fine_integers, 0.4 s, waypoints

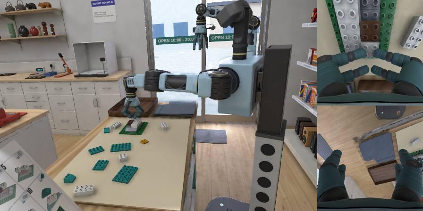R 359 -311 426, 0 0 -100, 0 100 0, 112, tips 19 -66 131, 19 66 131, -19 66 131, -19 -66 131. L 610 120 53, 0 1 -100, 94 35 0, 12, tips 19 14 109, 19 -14 109, -19 -9 107, -19 10 107. Base. Camera -171 1039 518, 52 -80 -31, -85 -53 -6
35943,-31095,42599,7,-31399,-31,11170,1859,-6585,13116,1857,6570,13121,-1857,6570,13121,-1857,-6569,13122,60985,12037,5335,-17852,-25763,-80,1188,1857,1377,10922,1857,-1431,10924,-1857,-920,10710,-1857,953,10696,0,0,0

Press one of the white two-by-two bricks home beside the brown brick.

35918,-31085,42606,7,-31393,-26,11170,1859,-6583,13116,1857,6567,13123,-1857,6567,13122,-1857,-6567,13122,60927,12032,4073,-17860,-25767,-80,0,1857,1066,10721,1857,-838,10592,-1857,-820,10610,-1857,853,10596,1,0,0
